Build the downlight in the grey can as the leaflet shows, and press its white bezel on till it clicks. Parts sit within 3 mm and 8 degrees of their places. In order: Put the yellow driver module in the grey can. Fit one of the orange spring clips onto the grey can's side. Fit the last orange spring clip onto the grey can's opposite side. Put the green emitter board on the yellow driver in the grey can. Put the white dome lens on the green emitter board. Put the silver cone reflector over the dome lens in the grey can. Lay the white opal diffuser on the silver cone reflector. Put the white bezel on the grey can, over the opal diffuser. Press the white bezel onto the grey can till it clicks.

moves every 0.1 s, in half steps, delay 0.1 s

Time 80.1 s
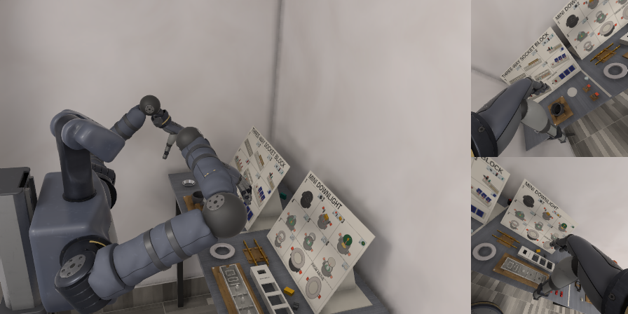C525 R498670534500600500597500523096t515488623i521606624m504606625r487607622l472604602e498631451 L455685637500600500403500477096t515512623i521394624m504394625r487393622l472396602e373690628

hold
R505492487e493486483
R513480468501498498500e487472457
R523466444501498494500e489474433
R532456424502498492500
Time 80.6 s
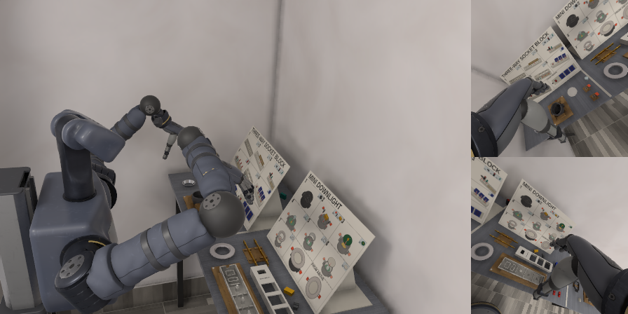C525 R501666528502600501597498524096t515488623i521606624m504606625r487607622l472604602e496627443 L455685638500600500403500477096t515512623i521394624m504394625r487393622l472396602e373690628

R537450413502498492500
R538448412502496492500
R537448413502496492500
R537448413502496492500
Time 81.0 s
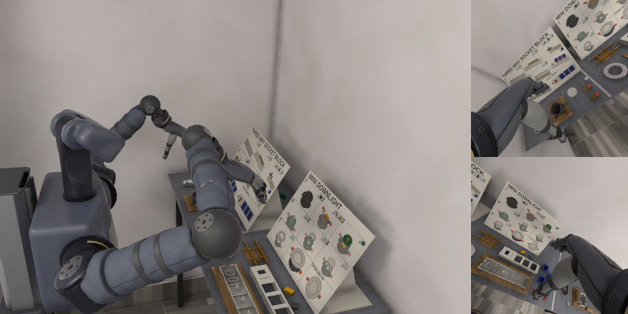C525 R509655509508600503596492526096t515488623i521606624m504606625r487607622l472604602e494627423 L455685637500600500403500477096t515512623i521394624m504394625r487393622l472396602e373690628

R537448413501498494500
R537450413501498494500
R534454423501498494500
R527464437501498494500
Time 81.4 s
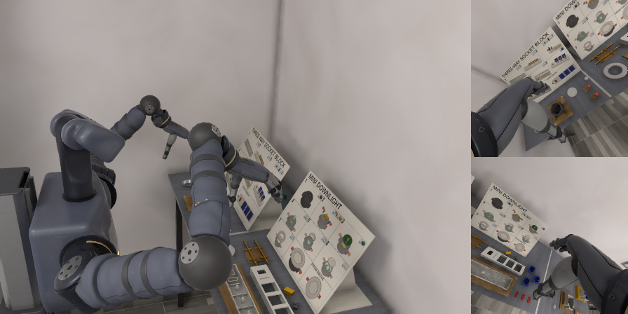C525 R517645492513599504595486528096t515488623i521606624m504606625r487607622l472604602e489631408 L455685637500600500403500477096t515512623i521394624m504394625r487393622l472396602e373690628

R517476459500498496500
R510486478
R505494491
L500500500
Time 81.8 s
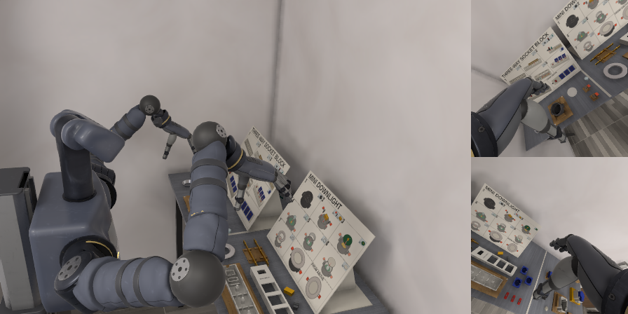C525 R520641485515599504595485529096t515488623i521606624m504606625r487607622l472604602e488632403 L455685637500600500403500477096t515512623i521394624m504394625r487393622l472396602e373690628

hold
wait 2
B502500501
B511500504
R502500501 B526500509
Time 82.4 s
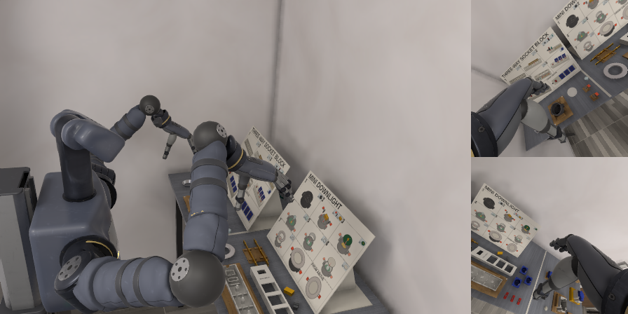C525 R520641486515599504595484529096t515488623i521606624m504606625r487607622l472604602e489632404 L455685637500600500403500477096t515512623i521394624m504394625r487393622l472396602e374690628

B540500514
B546501516
B542501515
B529500510
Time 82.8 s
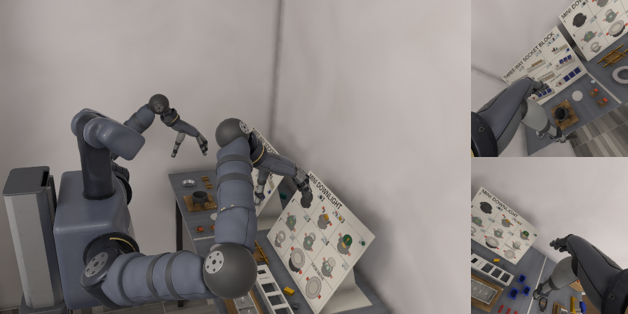C525 R538642495514599505593485533096t515488623i521606624m504606625r487607622l472604602e510632412 L466685644500600500404500473096t515512623i521394624m504394625r487393622l472396602e385690631

R487494495501500498500
hold
hold
hold
